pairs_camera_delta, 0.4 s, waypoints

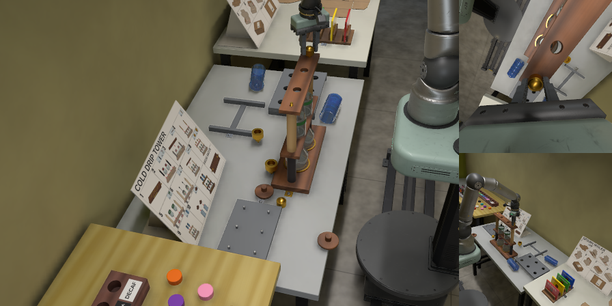R 255 -333 1612, 9 73 67, -94 29 -19, 31. Camera 1217, -8 -74 -67

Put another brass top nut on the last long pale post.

position x=+0 y=+6 z=+5 grip=-31
